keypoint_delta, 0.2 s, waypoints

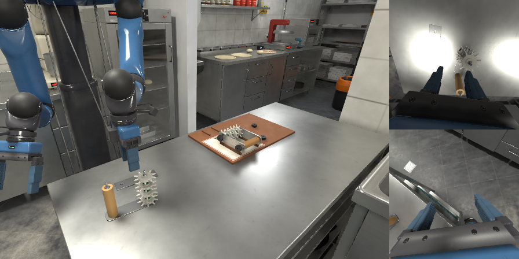R -480 413 470, -5 85 -53, -100 0 9, 94. L -182 372 537, 1 100 -3, 53 -3 -85, 52. Base. Camera 509, 0 45 89, 100 -1 0

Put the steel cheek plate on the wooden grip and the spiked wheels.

R500499501 L493504538506492475501506481 B500500500
